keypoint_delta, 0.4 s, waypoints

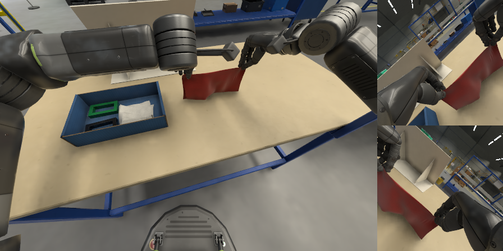R 198 248 448, -15 94 30, -42 -34 84, 0, tips 14 37 124, 21 49 125, 5 48 125, -13 47 122, -28 49 110. L 0 248 395, 1 94 33, -4 33 -94, 0, tips 14 -38 125, 21 -52 126, 4 -51 126, -13 -47 122, -28 -49 110. Base. Head 0 39. Camera 373, 0 82 57, 100 0 0

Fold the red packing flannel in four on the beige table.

R513514461492496511492494510t504529487i498484493m500493496r500500500l500500500 L508514459503496514503493513t504469485i498518491m500509495r500500500l500500500 B500500500
